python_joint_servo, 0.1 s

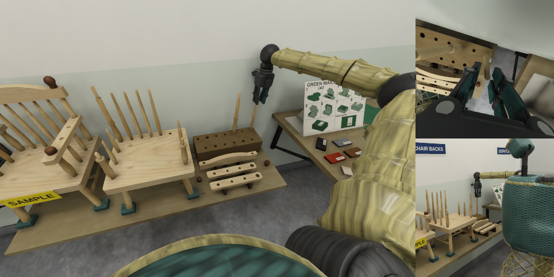R joints 122 68 57 84 102 89 -157, 743 -623 331, -1 0 -100, -18 -98 0, 27. Torso joints 545. Base. Head -24 43. Camera 126 -35 779, 67 -29 -68, -40 -92 0
arm.servo_j([2.126, 1.190, 0.994, 1.474, 1.775, 1.545, -2.743])
arm.gripper.move(0.027)
torso.move(0.545)
base.move(0.000, 0.000, 0.000)
head.move(-0.415, 0.750)

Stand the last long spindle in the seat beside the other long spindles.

arm.servo_j([2.128, 1.193, 0.994, 1.481, 1.769, 1.540, -2.739])
arm.gripper.move(0.000)
head.move(-0.413, 0.749)
